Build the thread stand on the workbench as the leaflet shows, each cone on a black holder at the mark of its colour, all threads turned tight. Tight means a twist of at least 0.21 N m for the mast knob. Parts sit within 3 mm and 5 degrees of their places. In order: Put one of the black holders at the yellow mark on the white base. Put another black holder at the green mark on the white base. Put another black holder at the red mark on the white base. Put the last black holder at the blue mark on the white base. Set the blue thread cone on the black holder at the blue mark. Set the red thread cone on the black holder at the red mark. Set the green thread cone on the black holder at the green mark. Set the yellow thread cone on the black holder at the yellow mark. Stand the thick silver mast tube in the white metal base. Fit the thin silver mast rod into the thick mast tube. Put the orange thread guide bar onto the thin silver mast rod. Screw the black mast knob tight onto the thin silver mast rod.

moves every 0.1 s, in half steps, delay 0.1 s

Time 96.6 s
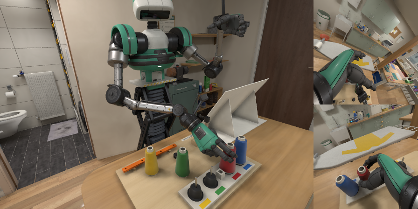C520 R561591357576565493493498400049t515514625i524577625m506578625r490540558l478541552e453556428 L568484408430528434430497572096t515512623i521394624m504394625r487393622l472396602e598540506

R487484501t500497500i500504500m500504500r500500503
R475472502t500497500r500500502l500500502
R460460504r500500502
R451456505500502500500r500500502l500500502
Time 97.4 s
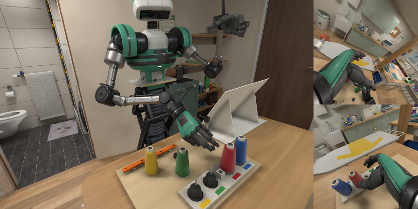C520 R544579359575565484481498402055t515512625i524582625m506582625r490540566l478540559e439556431 L568484408430528434431497572096t515512623i521394624m504394625r487393622l472396602e598540506

R413490522499538498500e462516556
R414496520498538499500e466514557
R414504520500538500500e470510558
R418510519501538498500e474510557
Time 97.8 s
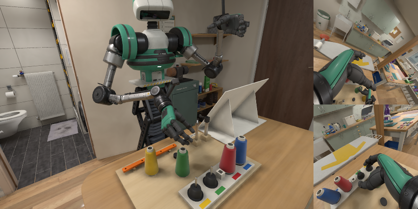C520 R525577364568564464455497411055t515512625i524582625m506582625r490540566l479540559e430559443 L568484408430528434431497572096t515512623i521394624m504394625r487393622l472396602e598540506

R432518515501536498500e487510550
R448526509498532499500e500512539
R476530498500520500500
R499532489
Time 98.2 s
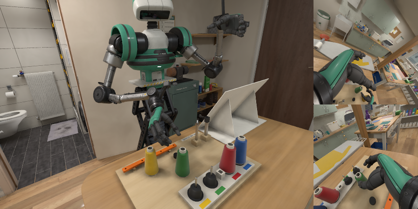C520 R512581366558563448436497423055t515512625i524582625m506582625r490540566l479540559e427561453 L568484408430528434430497572096t515512623i521394624m504394625r487393622l472396602e598540506

R507520489
hold
hold
R499500502
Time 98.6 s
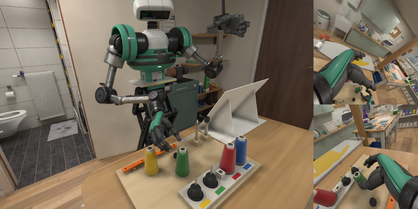C520 R513584365558563448435497424055t515512625i524582625m506582625r490540566l479540559e429562454 L568484408430528434430497572096t515512623i521394624m504394625r487393622l472396602e598540506

hold
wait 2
R502500501
hold
R500500500
